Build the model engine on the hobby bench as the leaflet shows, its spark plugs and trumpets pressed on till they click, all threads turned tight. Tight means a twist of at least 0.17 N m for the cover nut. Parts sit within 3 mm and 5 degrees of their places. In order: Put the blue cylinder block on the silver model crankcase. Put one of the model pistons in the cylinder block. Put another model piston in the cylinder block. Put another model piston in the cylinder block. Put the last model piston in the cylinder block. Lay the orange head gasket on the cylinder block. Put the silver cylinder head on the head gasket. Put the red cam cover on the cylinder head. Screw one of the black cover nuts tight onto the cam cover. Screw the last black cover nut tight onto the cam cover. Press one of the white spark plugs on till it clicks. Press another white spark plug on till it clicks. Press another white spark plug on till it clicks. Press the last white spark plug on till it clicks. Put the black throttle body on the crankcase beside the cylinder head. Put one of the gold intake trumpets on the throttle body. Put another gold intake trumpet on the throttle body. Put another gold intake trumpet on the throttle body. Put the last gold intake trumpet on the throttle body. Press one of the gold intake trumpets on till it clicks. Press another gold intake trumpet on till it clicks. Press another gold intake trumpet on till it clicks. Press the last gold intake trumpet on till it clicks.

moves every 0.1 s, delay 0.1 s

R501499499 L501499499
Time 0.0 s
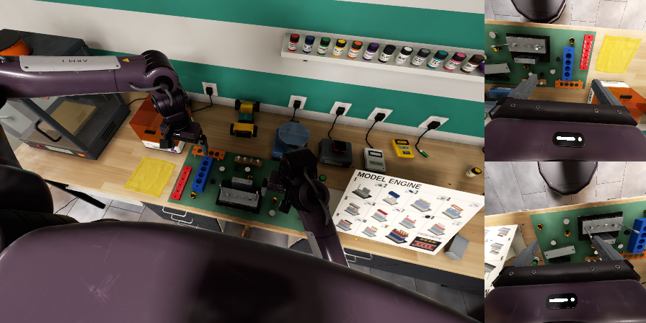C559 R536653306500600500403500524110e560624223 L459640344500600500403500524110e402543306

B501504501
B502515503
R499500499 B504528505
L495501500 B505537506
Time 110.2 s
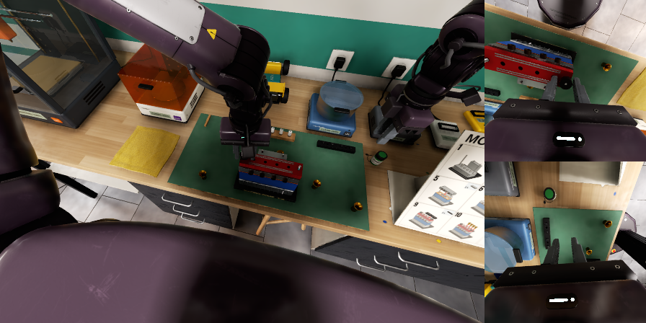C559 R597607332500600500488500401024e616519262 L505614321500600500400500501031e445500307

L499499499500467500500
L499499499500457500500
L499500499500451500500
L499500499501449500500e495510507
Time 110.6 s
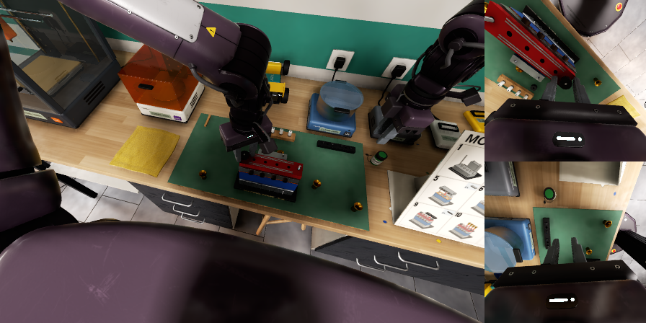C559 R597607332500600500488500401024e616519262 L505614321500600500418500443031e442504310

L499500499501449500500
L499499499500450500500
L499499499500450499500
L499500499500449499500e495510506
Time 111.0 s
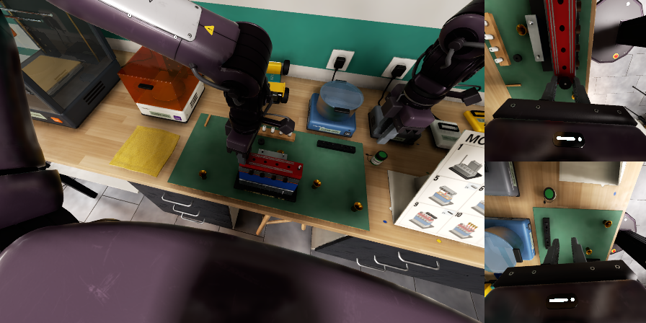C559 R597607332500600500488500401024e616519262 L505614321500600500480500402031e439509313

L499500499500449500500
L499499499500449500500
L500499499501449500500
L499500500500450500500e499509505
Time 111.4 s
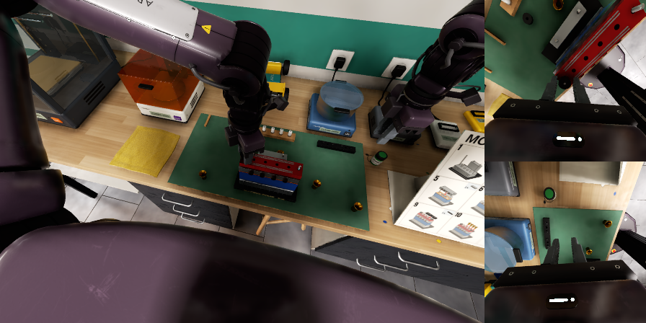C559 R597607332500600500488500401024e616519262 L505614321500600500555500416031e437513315

L499500499500450500500
L499499499500449500500
L499500499500449500500
L499500499500449500500e500508503
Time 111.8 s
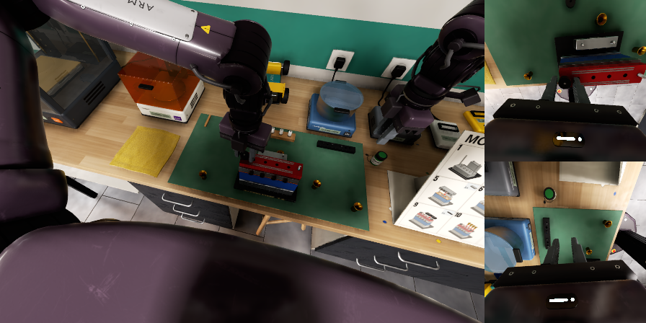C559 R597607332500600500488500401024e616519262 L505614321500600500598500478031e436518317

L499500499500449500500
L499499499501450500500
L499499499500450500500e503497499
L499499499500449500500
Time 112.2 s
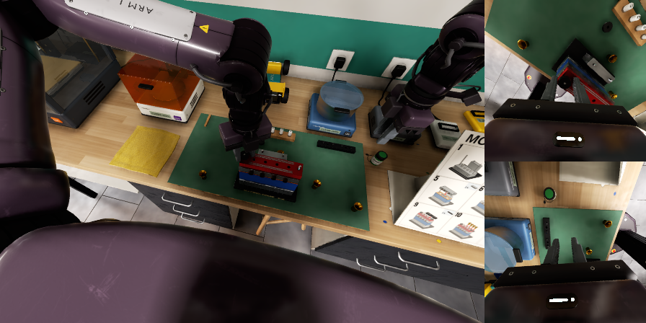C559 R597607332500600500488500401024e616519262 L505614321500600500585500552031e436519317

L499499499500449500500
L499500499500450500500e502499500
L499500500500449500500e504495499
L499499499500449500500
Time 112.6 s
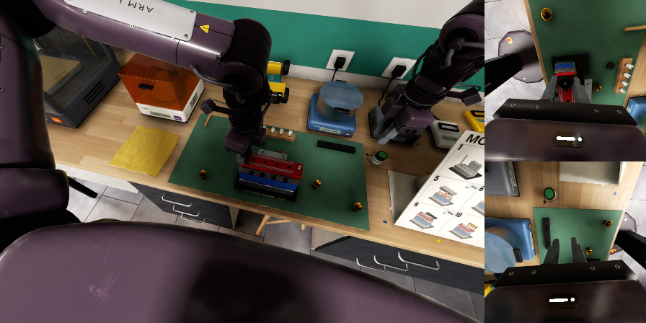C559 R597607332500600500488500401024e616519262 L505614321500600500524500597031e436519317

L499500498500449500500e501504502
L499500499500450500500e503497499
L499499499500454500500
L500499499500461500500
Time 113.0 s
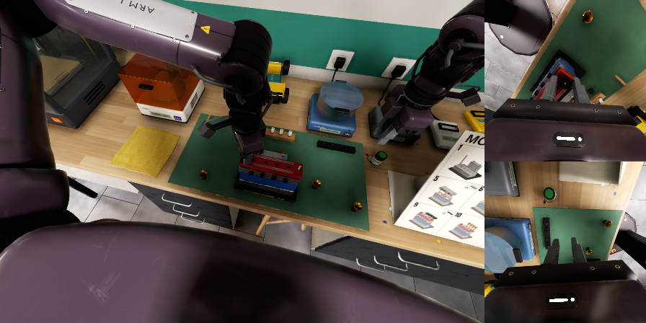C559 R597607332500600500488500401024e616519262 L505614321500600500452500588031e436520317

L499500499500474500500e500505502
L499500499500489500500
L499499499
hold
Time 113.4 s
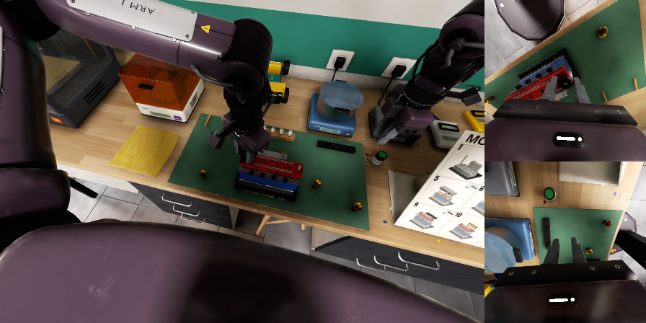C559 R597607332500600500488500401024e616519262 L505614321500600500433500574031e436520318

L499499499500500500484
hold
hold
L500500499
hold
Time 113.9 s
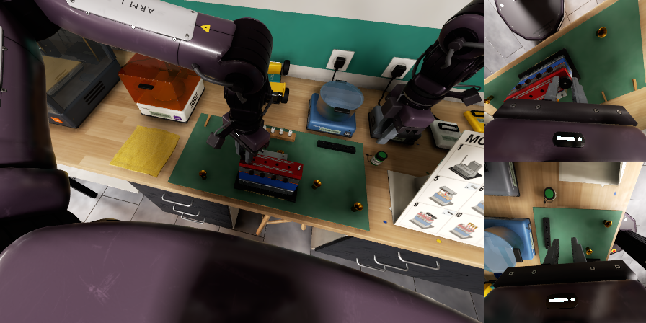C559 R597607332500600500488500401024e616519262 L505614321499600500433500574024e436520318

hold
L500500499500507499500
L500500499500520499500
L500500499500533500500e503493498
L500500499500544500500
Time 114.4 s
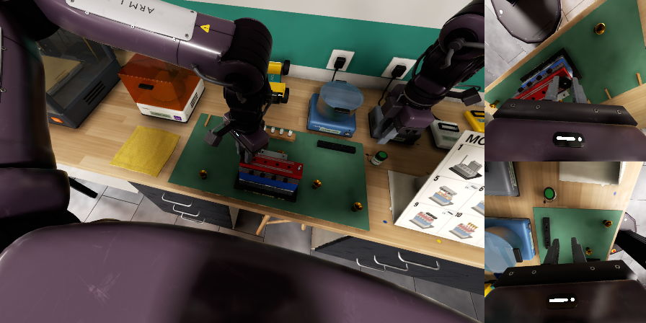C559 R597607332500600500488500401024e616519262 L505614321500600500449500586024e436519317

L500500499500550500500
L500500499500552500500e504491496
L500500499500552500500
L500500499500552500500
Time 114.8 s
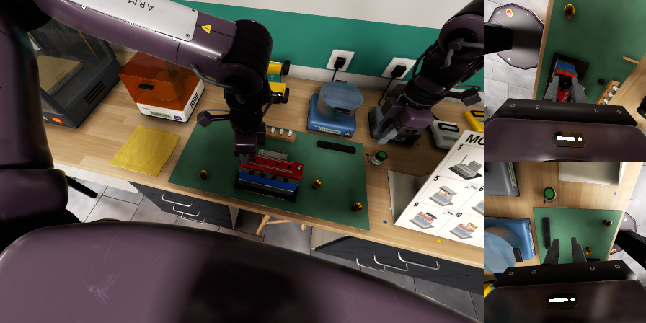C559 R597607332500600500488500401024e616519262 L505614321500600500522500598024e437515315

L500500499499552500500e505490496
L500500499499552500500
L500500499500552500500
L500500499500552500500e506490495
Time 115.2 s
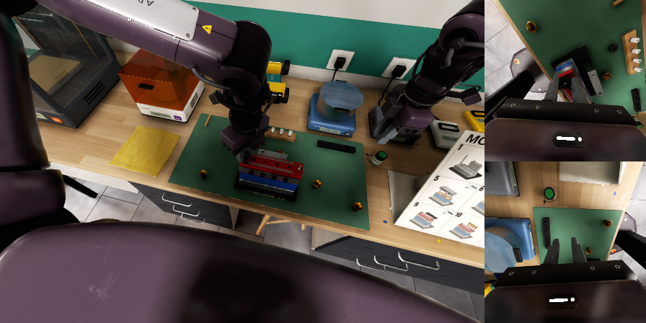C559 R597607332500600500488500401024e616519262 L505614321500600500585500553024e439511314

L500499499500552500500
L500499499500552500500
L500499499500552500500e508490494
L500499499500552500500
